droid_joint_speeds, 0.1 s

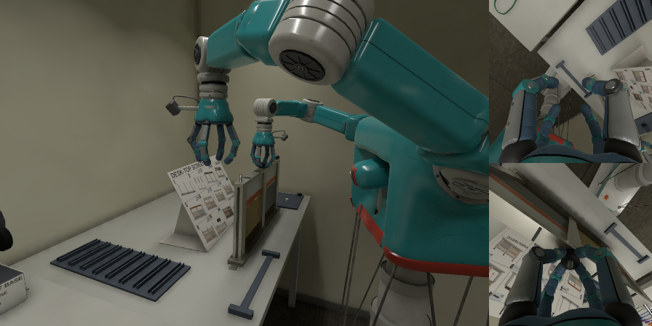R joints 90 73 -74 111 -77 89 165, 431 -278 277, 1 0 -100, 30 95 0, 20, tips 0 -17 122, 17 0 122, 0 16 122, -17 0 122. L joints 116 48 -91 81 -61 91 48, 499 152 373, 0 0 -100, 99 -11 0, 50, tips 0 32 123, 32 0 123, 0 -32 123, -32 0 123. Torso joints 399. Base. Camera 335 708 477, 16 -97 -19, -98 -17 3

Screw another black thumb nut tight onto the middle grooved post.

[-0.02, 0.00, 0.02, 0.00, -0.01, 0.01, -0.26, 0.96, 0.000, -0.080, 0.050, 0.120, 0.000, 0.080, 0.000, 0.130, 0.090, -0.120, 0.000, 0.070, 0.00, 0.00, 0.00, 0.00, 0.00, 0.00, 0.00, 0.60, 0.000, 0.000, 0.000, 0.000, 0.000, 0.000, 0.000, 0.000, 0.000, 0.000, 0.000, 0.000, 0.000, 0.000, 0.000, 0.00]
